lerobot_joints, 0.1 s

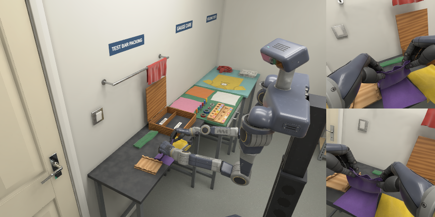R joints 22 10 -38 78 35 -15 -6, 589 -49 903, 46 46 -76, 86 -1 51, 0, tips 14 42 125, 20 54 126, 2 49 127, -12 47 122, -28 49 109. L joints -57 15 62 77 52 -29 -46, 590 48 904, 45 -48 -75, -86 1 -52, 0, tips 15 -41 125, 20 -54 126, 4 -51 127, -13 -47 122, -28 -49 109. Torso joints 679. Base. Camera 42 1067 1831, 43 -77 -48, -87 -49 1
{"right_j1.pos": 22.4, "right_j2.pos": 9.9, "right_j3.pos": -38.2, "right_j4.pos": 77.6, "right_j5.pos": 35.3, "right_j6.pos": -14.7, "right_j7.pos": -5.8, "right_grip.pos": 0, "right_thumb_x.pos": 13.9, "right_thumb_y.pos": 42.0, "right_thumb_z.pos": 124.8, "right_index_x.pos": 20.2, "right_index_y.pos": 54.2, "right_index_z.pos": 126.4, "right_middle_x.pos": 2.3, "right_middle_y.pos": 49.0, "right_middle_z.pos": 126.9, "right_ring_x.pos": -12.4, "right_ring_y.pos": 46.9, "right_ring_z.pos": 121.9, "right_little_x.pos": -27.7, "right_little_y.pos": 48.7, "right_little_z.pos": 109.4, "left_j1.pos": -56.8, "left_j2.pos": 15.2, "left_j3.pos": 62.1, "left_j4.pos": 76.6, "left_j5.pos": 52.2, "left_j6.pos": -28.8, "left_j7.pos": -46.0, "left_grip.pos": 0, "left_thumb_x.pos": 15.1, "left_thumb_y.pos": -40.9, "left_thumb_z.pos": 125.4, "left_index_x.pos": 19.7, "left_index_y.pos": -53.6, "left_index_z.pos": 126.3, "left_middle_x.pos": 4.3, "left_middle_y.pos": -51.3, "left_middle_z.pos": 127.3, "left_ring_x.pos": -12.8, "left_ring_y.pos": -47.0, "left_ring_z.pos": 121.9, "left_little_x.pos": -27.7, "left_little_y.pos": -48.7, "left_little_z.pos": 109.4, "t1.pos": 679.4, "forward.pos": 0.0, "left.pos": 0.0, "turn_left.pos": 0.0}

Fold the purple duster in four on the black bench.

{"right_j1.pos": 18.0, "right_j2.pos": 13.9, "right_j3.pos": -34.2, "right_j4.pos": 76.9, "right_j5.pos": 29.0, "right_j6.pos": -19.5, "right_j7.pos": 3.3, "right_grip.pos": 0, "right_thumb_x.pos": 17.1, "right_thumb_y.pos": 64.2, "right_thumb_z.pos": 115.8, "right_index_x.pos": 20.4, "right_index_y.pos": 39.1, "right_index_z.pos": 121.0, "right_middle_x.pos": 4.4, "right_middle_y.pos": 40.9, "right_middle_z.pos": 122.8, "right_ring_x.pos": -12.4, "right_ring_y.pos": 47.6, "right_ring_z.pos": 121.1, "right_little_x.pos": -27.6, "right_little_y.pos": 48.7, "right_little_z.pos": 109.4, "left_j1.pos": -52.7, "left_j2.pos": 20.9, "left_j3.pos": 62.3, "left_j4.pos": 75.8, "left_j5.pos": 42.0, "left_j6.pos": -34.1, "left_j7.pos": -41.2, "left_grip.pos": 0, "left_thumb_x.pos": 16.9, "left_thumb_y.pos": -64.7, "left_thumb_z.pos": 116.0, "left_index_x.pos": 19.4, "left_index_y.pos": -39.1, "left_index_z.pos": 121.1, "left_middle_x.pos": 4.8, "left_middle_y.pos": -41.9, "left_middle_z.pos": 122.5, "left_ring_x.pos": -12.8, "left_ring_y.pos": -47.7, "left_ring_z.pos": 121.1, "left_little_x.pos": -27.8, "left_little_y.pos": -48.7, "left_little_z.pos": 109.4, "t1.pos": 679.4, "forward.pos": 0.0, "left.pos": 0.0, "turn_left.pos": 0.0}
